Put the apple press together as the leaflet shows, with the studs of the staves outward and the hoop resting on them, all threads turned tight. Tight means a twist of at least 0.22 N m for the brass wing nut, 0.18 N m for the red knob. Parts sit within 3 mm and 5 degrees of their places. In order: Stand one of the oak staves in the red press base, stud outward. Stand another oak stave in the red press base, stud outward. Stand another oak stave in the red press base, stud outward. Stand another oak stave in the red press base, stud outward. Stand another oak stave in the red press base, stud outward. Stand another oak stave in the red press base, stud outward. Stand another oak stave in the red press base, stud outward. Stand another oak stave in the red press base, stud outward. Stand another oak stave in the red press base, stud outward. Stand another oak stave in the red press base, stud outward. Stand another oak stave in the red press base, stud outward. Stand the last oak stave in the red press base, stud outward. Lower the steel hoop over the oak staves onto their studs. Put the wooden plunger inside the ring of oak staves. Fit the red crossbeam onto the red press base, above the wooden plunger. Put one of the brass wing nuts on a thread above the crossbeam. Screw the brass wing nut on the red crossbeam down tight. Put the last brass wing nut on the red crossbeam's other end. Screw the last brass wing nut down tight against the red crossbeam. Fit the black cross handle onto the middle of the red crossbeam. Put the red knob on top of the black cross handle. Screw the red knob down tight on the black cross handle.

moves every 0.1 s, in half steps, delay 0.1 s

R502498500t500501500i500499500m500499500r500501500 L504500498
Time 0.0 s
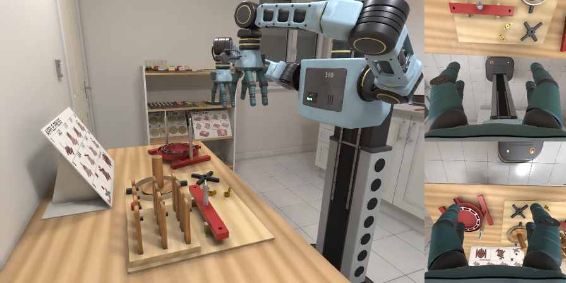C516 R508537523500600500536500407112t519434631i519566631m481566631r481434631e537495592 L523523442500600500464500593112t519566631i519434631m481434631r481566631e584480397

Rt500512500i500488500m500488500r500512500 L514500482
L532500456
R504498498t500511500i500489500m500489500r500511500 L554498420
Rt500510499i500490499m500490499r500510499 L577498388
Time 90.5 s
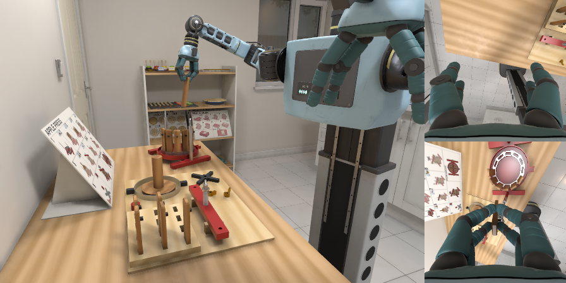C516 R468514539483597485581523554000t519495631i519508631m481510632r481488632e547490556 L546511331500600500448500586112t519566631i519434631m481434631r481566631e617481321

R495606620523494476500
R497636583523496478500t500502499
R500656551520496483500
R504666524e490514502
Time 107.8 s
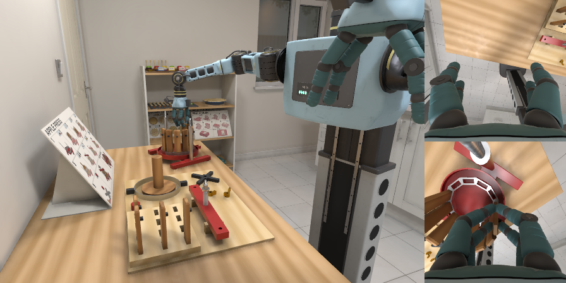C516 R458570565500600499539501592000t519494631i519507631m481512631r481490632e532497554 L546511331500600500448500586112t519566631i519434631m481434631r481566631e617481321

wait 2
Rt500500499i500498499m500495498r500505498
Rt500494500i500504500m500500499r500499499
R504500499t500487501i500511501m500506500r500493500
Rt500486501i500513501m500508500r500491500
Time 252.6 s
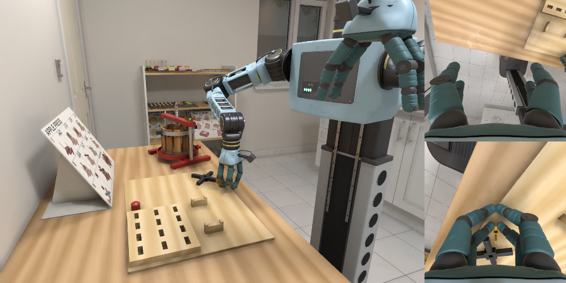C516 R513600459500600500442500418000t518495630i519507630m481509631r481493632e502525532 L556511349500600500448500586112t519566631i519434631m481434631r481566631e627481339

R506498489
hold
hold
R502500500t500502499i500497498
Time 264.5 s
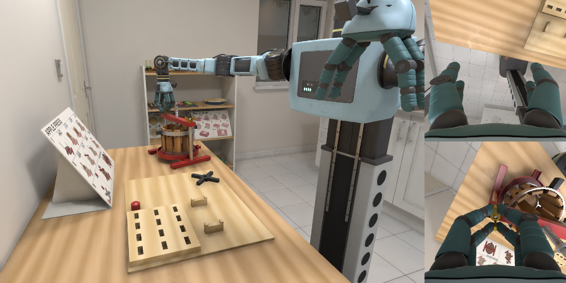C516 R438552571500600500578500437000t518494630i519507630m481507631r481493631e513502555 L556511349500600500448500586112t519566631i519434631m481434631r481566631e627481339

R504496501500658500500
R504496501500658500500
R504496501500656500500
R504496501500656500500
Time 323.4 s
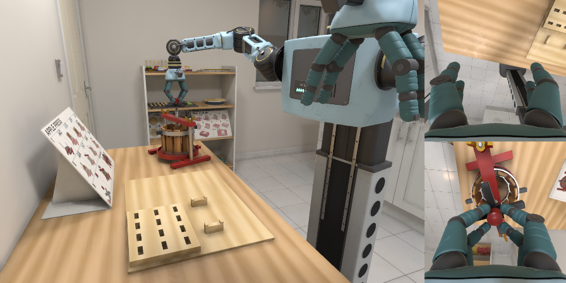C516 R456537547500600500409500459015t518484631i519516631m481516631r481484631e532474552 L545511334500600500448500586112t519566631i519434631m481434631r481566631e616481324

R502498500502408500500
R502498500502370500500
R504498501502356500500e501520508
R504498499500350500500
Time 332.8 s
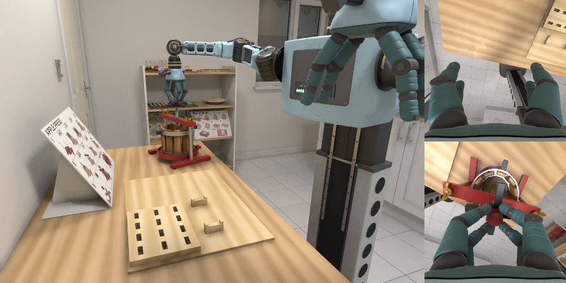C516 R456537547500600500416500555009t518488631i519513631m481513631r481487631e532485556 L545511334500600500448500586112t519566631i519434631m481434631r481566631e616481324

R502500500500582500500t500505500i500495500m500494500r500505500
R502500500500624500500t500506500i500495500m500494500r500505500
R502498500500644502500t500500499i500495500m500499499r500505500
R502498500500650502500t500505497i500494497m500492496r500507497
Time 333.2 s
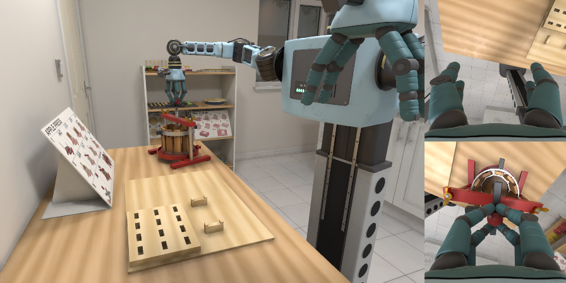C516 R456537547500600500433500574000t518492632i519508631m481508632r481491631e532486556 L545511334500600500448500586112t519566631i519434631m481434631r481566631e616481324

R502500500500652502500t500510495i500487493m500485492r500513493e502496500
R502500500500652502500t500515493i500483490m500479489r500517490
R502498500498654502500i500483490r500517490
R502498500500654500500
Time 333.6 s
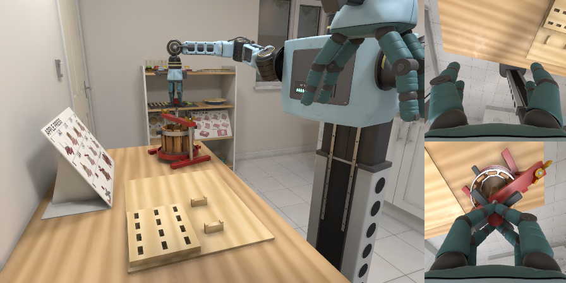C516 R456537547500600501509499600000t519494631i519506630m481507631r481494631e532484556 L545511334500600500448500586112t519566631i519434631m481434631r481566631e616481324

R502496500500654500500
R502498500500652500500r500517491e500494498
R502498500500652502500
R502498500500652502500
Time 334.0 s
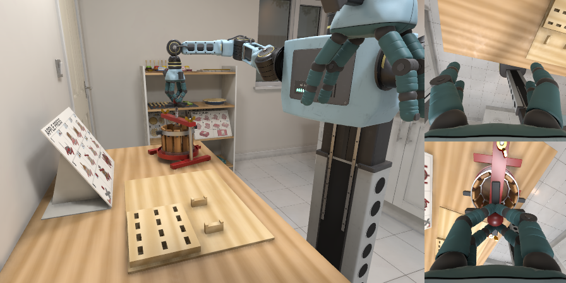C516 R456538547500600501580499561000t519495630i519506630m481506631r481494630e532483555 L545511334500600500448500586112t519566631i519434631m481434631r481566631e616481324

R502496500500654502500
R502496500500654500500
R502498500498654500500e497492496
R502498500498654500500
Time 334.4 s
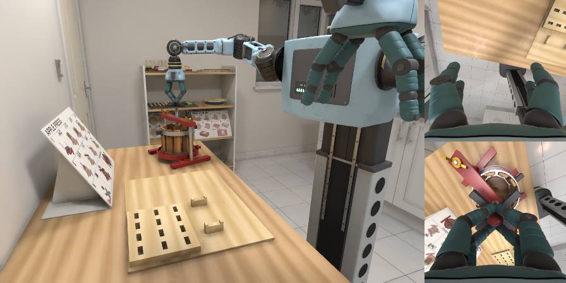C516 R456538547500600501598500482000t519495630i519506630m481506631r481494630e532481555 L545511334500600500448500586112t519566631i519434631m481434631r481566631e616481324

R502498500500652502500
R502498500500652500500
R502498500500652500500e497490496
R502498500500654500500
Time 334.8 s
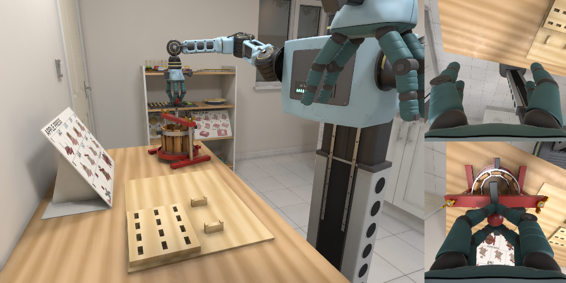C516 R456538547500600501553501415000t519495630i519506630m481506631r481494630e532479554 L545511334500600500448500586112t519566631i519434631m481434631r481566631e616481324

R502496500500654502500
R502498500498654502500
R502498500498652502500e499488496
R502498500498652500500
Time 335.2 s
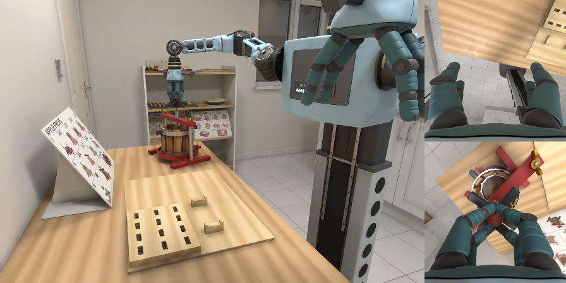C516 R456538547500600501473501404000t519495630i519506630m481506631r481494630e532477553 L545511334500600500448500586112t519566631i519434631m481434631r481566631e616481324

R502498500498646500500t499511494i500483491m500482490r500516491
R502496500500608500500t499506496i500489494m500488493r500511494
Rt499497499i500500498m500500498r500499498
R502496500500526500500t500491501i500509501m500509501r500491501
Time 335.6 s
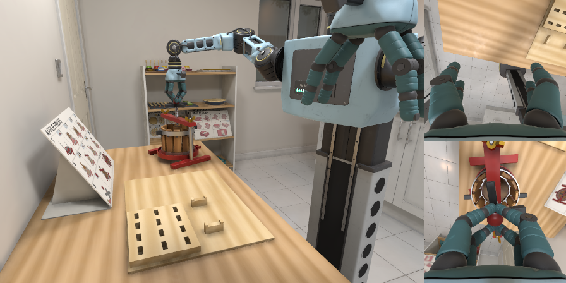C516 R456538547500600500413500450000t519494630i519506630m481506631r481494630e532475552 L545511334500600500448500586112t519566631i519434631m481434631r481566631e616481324

Rt500491501i500510501m500509501r500490501
Rt500492501i500511502m500509501r500490501
Ri500506501r500493501
Rt500499500i500502500m500502500r500498500
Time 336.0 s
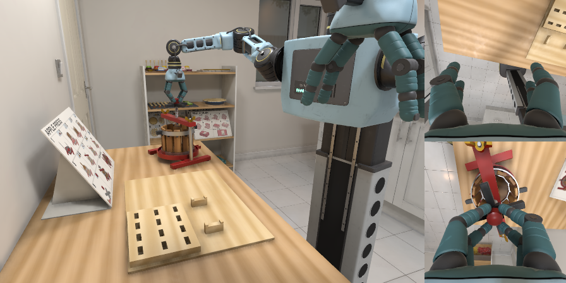C516 R456537547500600500408500460013t519485631i519514631m481514631r481485631e532474552 L545511334500600500448500586112t519566631i519434631m481434631r481566631e616481324

Ri500499500r500501500
Ri500499500
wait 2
R504498499500454500500
R504498499500408500500
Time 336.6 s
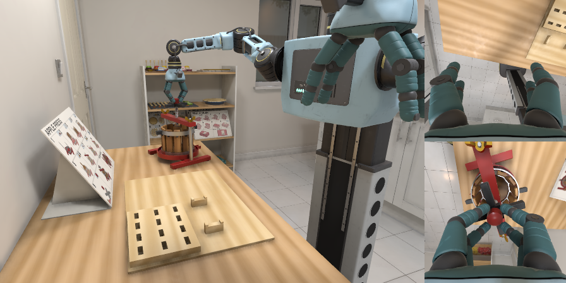C516 R456537547500600500408500460016t519484631i519516631m481516631r481484631e532474552 L545511334500600500448500586112t519566631i519434631m481434631r481566631e616481324

R502500500500370500500
R502500500500354500500e501522508
R502498500500350500500
R502498502500348500500
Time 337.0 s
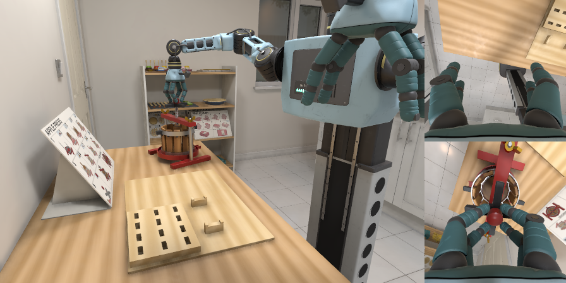C516 R456537547500600500444500417016t519484631i519516631m481516631r481484631e532476553 L545511334500600500448500586112t519566631i519434631m481434631r481566631e616481324

R504498499502346500500
R504498499502346502500
R504498499502346502500e501516506
R502498500500346500500
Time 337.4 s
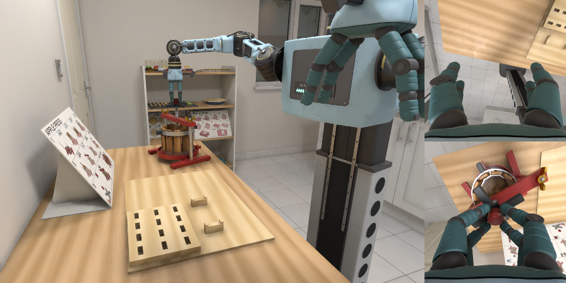C516 R456537547500600500524500403016t519484631i519516631m481516631r481484631e532478554 L545511334500600500448500586112t519566631i519434631m481434631r481566631e616481324

R502500500500346500500
R502500500500346500500
R502500500500348500500
R504498499502348500500e501514504
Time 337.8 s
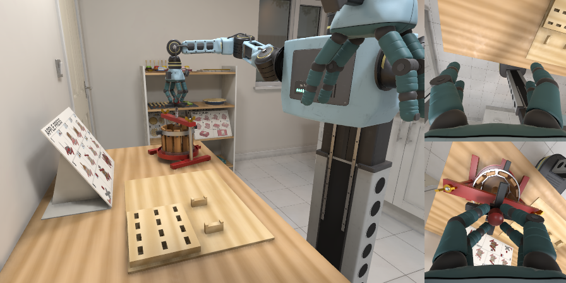C516 R456537547500600500588500453016t519484631i519516631m481516631r481484631e532481555 L545511334500600500448500586112t519566631i519434631m481434631r481566631e616481324

R504498499502348500500
R504498499502346500500
R502498500500346500500
R502498500500346500500
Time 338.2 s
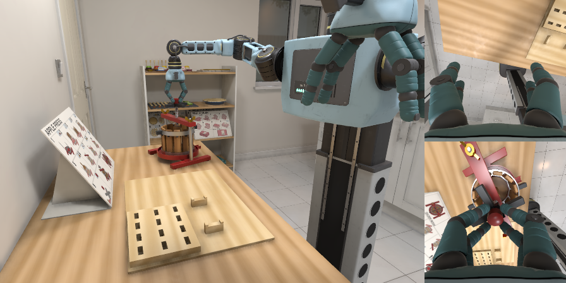C516 R456537547500600501594500533016t519484631i519516631m481516631r481484631e532483555 L545511334500600500448500586112t519566631i519434631m481434631r481566631e616481324

R502498500500346500500e503514504
R502498500500346500500
R504498499500346500500
R502498500500346500500
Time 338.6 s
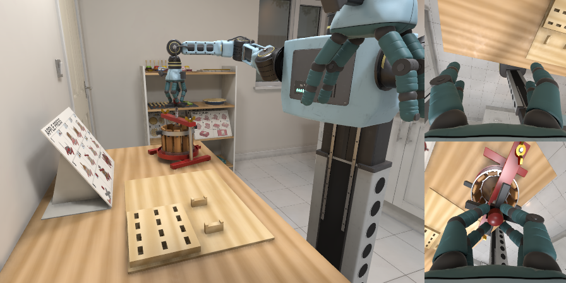C516 R456537547500600500538500592016t519484631i519516631m481516631r481484631e532484556 L545511334500600500448500586112t519566631i519434631m481434631r481566631e616481324

R502498500500346500500
R502498500500346500500
R502500500500348500500e500512502
R504500499500356500500t500505500i500495500m500495500r500505500
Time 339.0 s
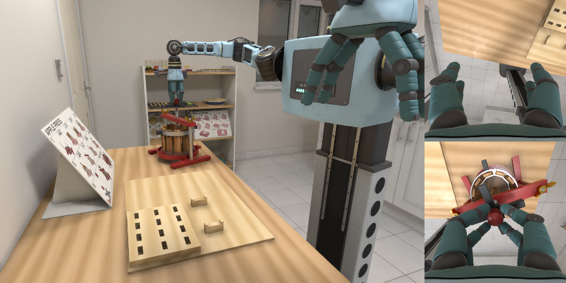C516 R456537547500600500457500590016t519484631i519516631m481516631r481484631e532485556 L545511334500600500448500586112t519566631i519434631m481434631r481566631e616481324

R504498501500394500500
R504498501500446500500i500495500m500495500r500505500
R502498500500522500500t500505500i500495500m500495500r500505500
R502498500500584500500t500505500i500495500m500495500r500505500
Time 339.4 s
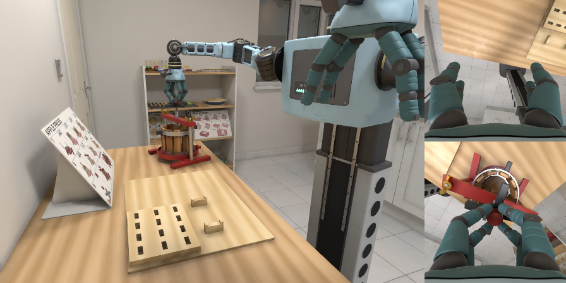C516 R456538547500600500413500550008t519488631i519512631m481512631r481488631e532486556 L545511334500600500448500586112t519566631i519434631m481434631r481566631e616481324

R502498500500626500500t500505500i500495500m500495500r500505500
R502498500500644500500t500501499i500499499m500498499r500501499e502498500
R502498500500650502500t500504497i500493496m500492496r500507496
R502498500500652502500t500509495i500486492m500485492r500514492
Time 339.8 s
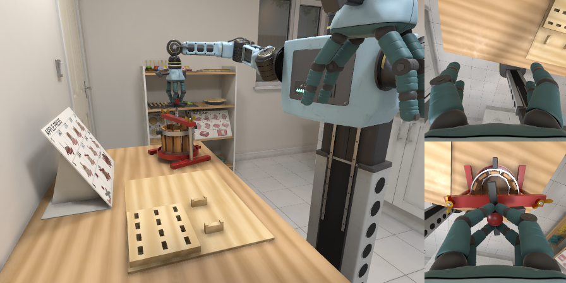C516 R456537547500600500449500586000t519492631i519508631m481508632r481492631e532485556 L545511334500600500448500586112t519566631i519434631m481434631r481566631e616481324

R502498500500652502500t500513494i500481490m500480489r500519490
R502496500500652502500m500481490
R502496498498652502500m500482491e498494498
R502496500498654500500
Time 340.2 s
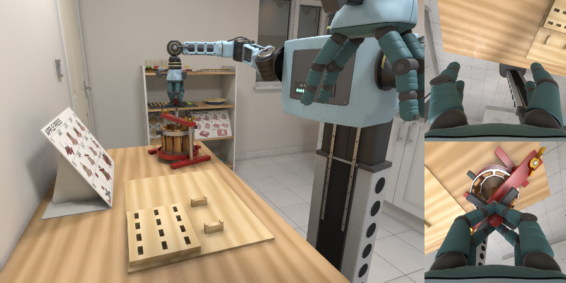C516 R456538548500600501528499596000t519494630i519505630m481506630r481494630e532484555 L545511334500600500448500586112t519566631i519434631m481434631r481566631e616481324

R502496500498654500500t499511495
R502496500500654500500
R502496500500654500500e500492498
R502496500500652500500
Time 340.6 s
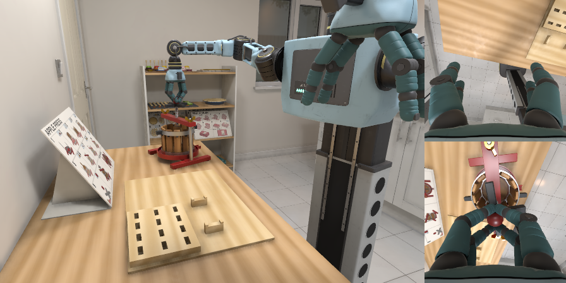C516 R456538547500600500590500544000t519494630i519506630m481506630r481494630e532483555 L545511334500600500448500586112t519566631i519434631m481434631r481566631e616481324

R502496500500652500500
R502496500500652500500
R502496500500654500500e497492496
R502496500500654500500
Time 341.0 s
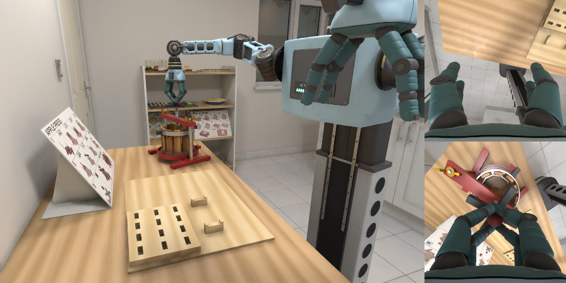C516 R456538547500600500593500464000t519495630i519506630m481506630r481495630e532481555 L545511334500600500448500586112t519566631i519434631m481434631r481566631e616481324

R502496500500654500500
R502496500500654500500
R502496500500652502500e499488496
R502498500500652502500
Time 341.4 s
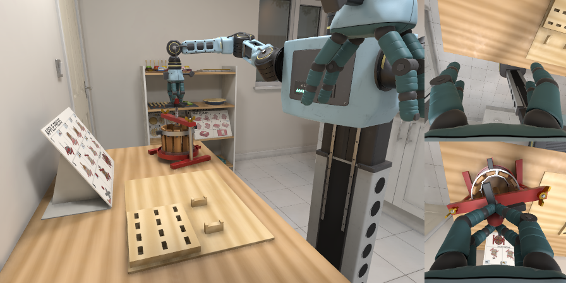C516 R456538547500600500535500406000t519494630i519506630m481506630r481495630e532479554 L545511334500600500448500586112t519566631i519434631m481434631r481566631e616482324

R502496500500652502500
R502496500498654500500
R502496502498654500500e497486494
R502496502498646500500i500485492m500483491
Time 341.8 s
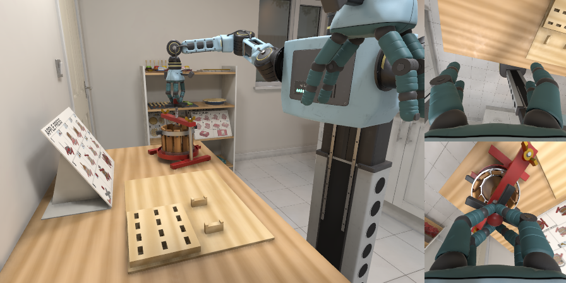C516 R456538547500600500455500411000t519496629i519503629m481506630r481495630e532477553 L545511334500600500448500586112t519566631i519434631m481434631r481566631e616481324

R502496502500608500500t500501499i500494496m500491495r500508496
Rt500488501i500510501m500510500r500489501
Rt499480501i500522502m500520501r500476503
Rt499479501i500526502m500522501r500473503
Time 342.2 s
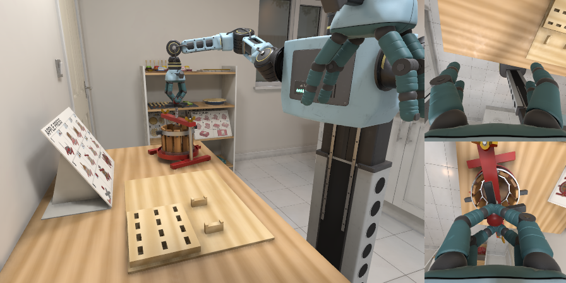C516 R456538547500600500410500455000t519493630i519503629m481506630r481499628e532475552 L545511334500600500448500586112t519566631i519434631m481434631r481566631e616481324

Rt500487501i500525501m500518501r500474502
Rt500495500i500511500m500508500r500488500
Ri500502500m500502500r500497500
Rr500502500
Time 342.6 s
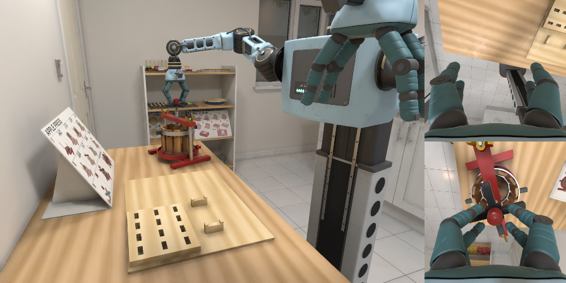C516 R456538547500600500409500459040t519473631i519529631m481527631r481471631e532475552 L545511334500600500448500586112t519566631i519434631m481434631r481566631e616481324

hold
hold
R504498499500468502500r500501500
R504498499500434502500
R500498502500406500500
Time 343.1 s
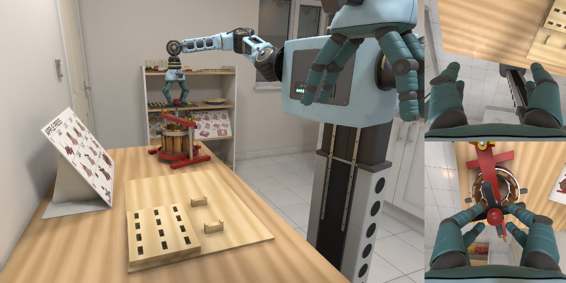C516 R456538547500600500412500452038t518473631i519527631m481527631r481473631e532475552 L545511334500600500448500586112t519566631i519434631m481434631r481566631e616481324

R496498503500396500500
R488498504500392500500
R484498503500390500500e483528505
R480498499502390500500
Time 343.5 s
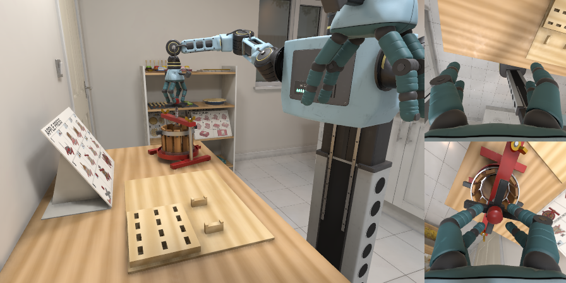C516 R455538548500600500451500413038t518473631i519527631m481527631r481473631e531476553 L545511334500600500448500586112t519566631i519434631m481434631r481566631e616481324

R481498495502396500500t500504500i500496500m500495500r500504500
R485498494502424502500
R493498495500456502500t500504500i500496500m500495500r500504500
Rt500504500i500496500m500495500r500504500
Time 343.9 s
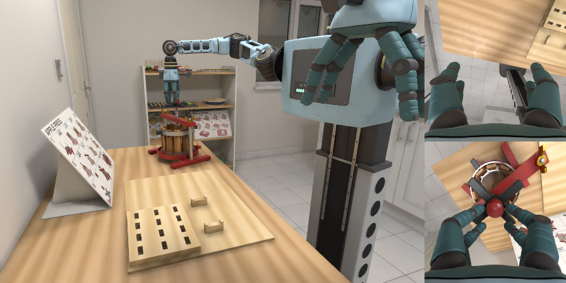C516 R451538547500600500500500400032t518476631i519524631m481523631r481476631e528480553 L545511334500600500448500586112t519566631i519434631m481434631r481566631e616481324

R502498500500494500500t500504500i500496500m500495500r500504500
Rt500504500i500496500m500495500r500504500
Rt500499500i500496500m500495500r500504500
Rt500499500i500501500m500495500r500504500
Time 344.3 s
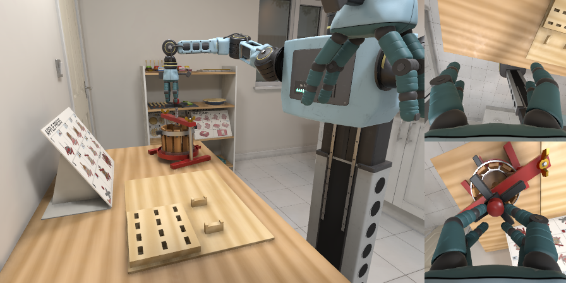C516 R451538547500600500505500400026t518480631i519521631m481518631r481480631e528481553 L545511334500600500448500586112t519566631i519434631m481434631r481566631e616481324

Rm500495500r500504500
Ri500501500m500495500r500504500
Rm500495500r500504500
Rm500495500r500504500
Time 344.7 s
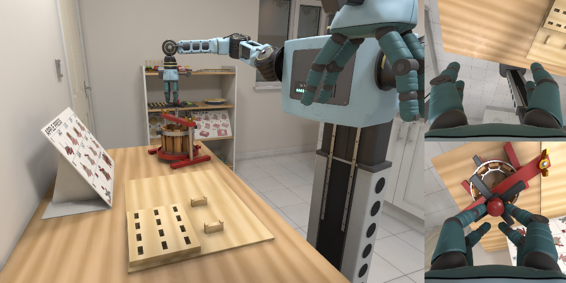C516 R451538547500600500505500400028t518478631i519522631m481512631r481485631e528481553 L545511334500600500448500586112t519566631i519434631m481434631r481566631e616481324

Rm500495500r500499500
Rm500495500
Ri500499500m500497500r500499500
Rt500511496i500482494m500485492r500517493
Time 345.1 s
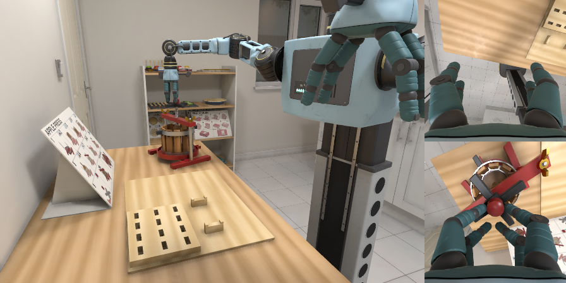C516 R451538547500600500505500400028t518478631i519522631m481507631r481485631e528481553 L545511334500600500448500586112t519566631i519434631m481434631r481566631e616481324

Rt500505500i500495500m500498500r500504500
Rt500499500i500501500r500502501
Rt500498501i500501500r500501502
Rr500503501
Rr500504500
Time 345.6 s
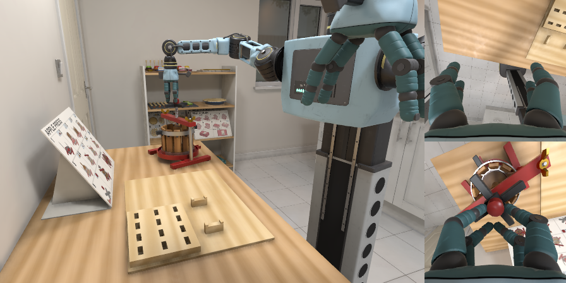C516 R451537547500600500505500400027t518479631i519522631m481505631r481489631e528481553 L545511334500600500448500586112t519566631i519434631m481434631r481566631e616481324

Rr500505500
Rt500508498i500489497m500489495r500511495
Rt500519492i500472488m500473483r500526484
Rt500528486i500460476m500462469r500537471
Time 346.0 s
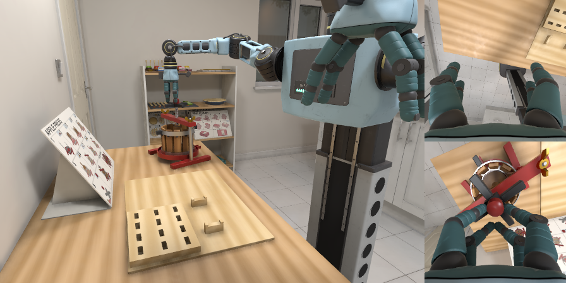C516 R451538547500600500505500400024t518480631i519520631m481505631r481493631e528481553 L545511334500600500448500586112t519566631i519434631m481434631r481566631e616481324

Rt500528485i500459473m500461466r500538468
R504496499500502500500i500458473
R502496502500516500500
R503496504500530500500
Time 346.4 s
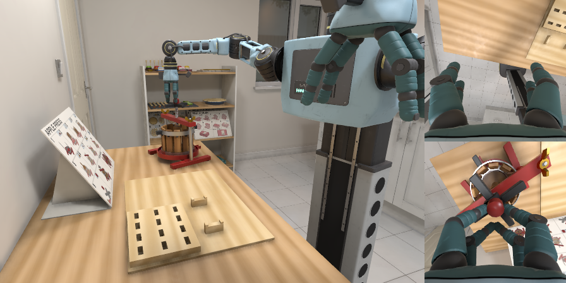C516 R451538547500600500505500400020t518482630i519519630m481503631r481494630e528481553 L545511334500600500448500586112t519566631i519434631m481434631r481566631e616481324

R503496506500542500500
R503496508500548500500
R505496507502550500500
R505496507502552500500
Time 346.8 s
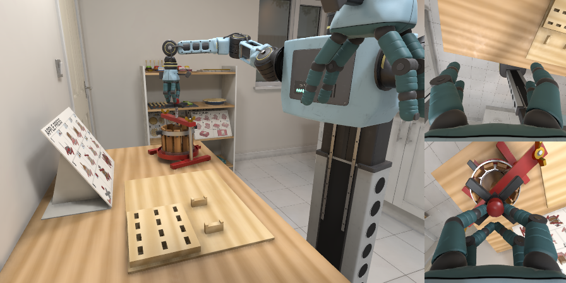C516 R451538548500600499484499401021t518482630i519519630m481503631r481494630e528480553 L545511334500600500448500586112t519566631i519434631m481434631r481566631e616481324

R505496507502552500500
R507496507500550500500
R509494503500536500500
hold
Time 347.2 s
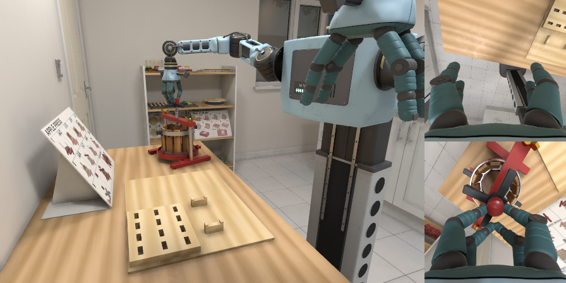C516 R451538550500600500458500409020t517483630i519518630m481503631r481494630e528479553 L545511334500600500448500586112t519566631i519434631m481434631r481566631e616481324

R506494499
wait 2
R506494497500502500500t501521491i499467482m500469477r500531479
R507492495t500507498i500488496m500488494r500511495
Rt500499500i500501500m500501500r500499500
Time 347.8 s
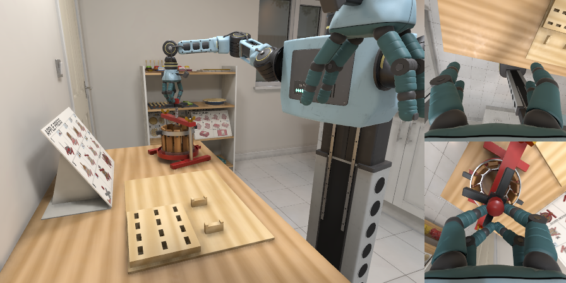C516 R451538550500600500453500412020t517483630i519518630m481503631r481494630e528479553 L545511334500600500448500586112t519566631i519434631m481434631r481566631e617481324

R505486495500502500500
R506466497t501498500i500502500m500502500r500498500
R509438494502500502500t501497499i500503499m500504499r500496499e506498501
R525412482507492505500t501483500i500517500m500526500r500477500
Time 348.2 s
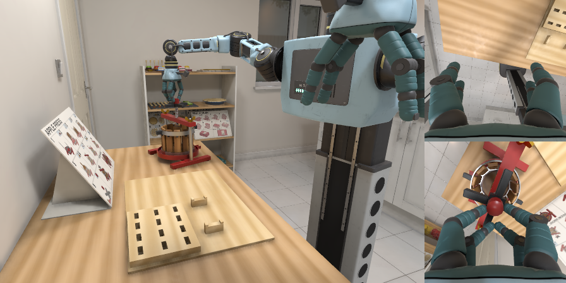C516 R452536550500600500452500412026t517479630i519521631m481506631r481491631e529478553 L545511334500600500448500586112t519566631i519434631m481434631r481566631e617481324

R549396464512484510500t501472501i500527500m500538500r500466500
R578396441517476516500t501474501i500526500m500537500r500466500
R598412428517472520500t501487500i500515500
R598452428517474518500
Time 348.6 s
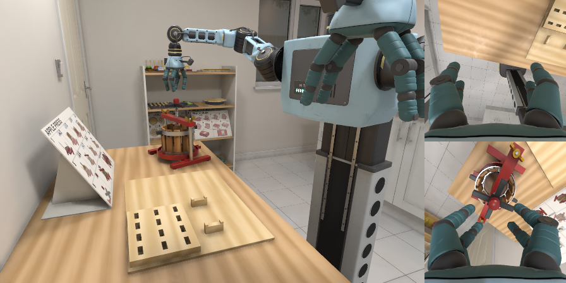C516 R457522545495600505458503409071t518455631i519542631m481536632r481464632e536474553 L545511334500600500448500586112t519566631i519434631m481434631r481566631e616481324

R585492438512478514500i500501500
R556512459
hold
R513508492
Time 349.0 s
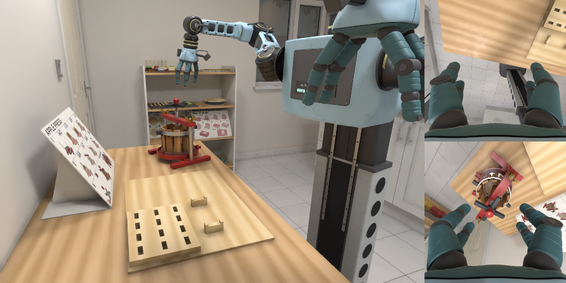C516 R470516535484598513469507405080t519452631i519548631m481547631r481453631e551470553 L545511334500600500448500586112t519566631i519434631m481434631r481566631e616481324

hold
hold
hold
hold
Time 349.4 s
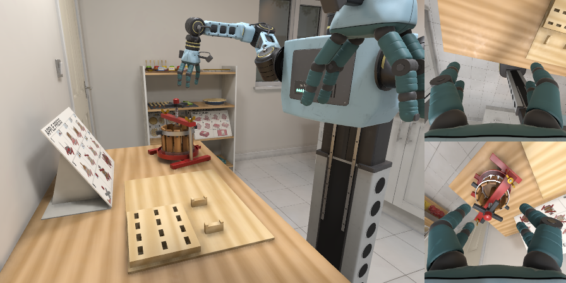C516 R471518534484598512470507405080t519452631i519548631m481548631r481453631e552470553 L545511334500600500448500586112t519566631i519434631m481434631r481566631e616481324

hold
hold
hold
hold
